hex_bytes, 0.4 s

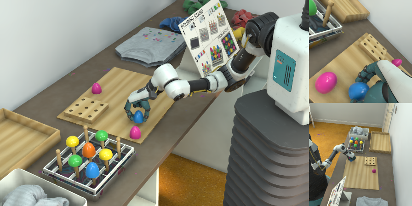R -59 981 1367, 0 100 -1, -96 0 30, 34, tips 15 21 124, 24 68 125, 6 70 125, -10 40 61, -21 39 55. Base. Camera 1025, 0 56 83, 100 0 0

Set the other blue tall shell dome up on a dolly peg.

A05A375DF803830698D0980180E80080080080080080080080280A7CD7FD80F7E7800800800
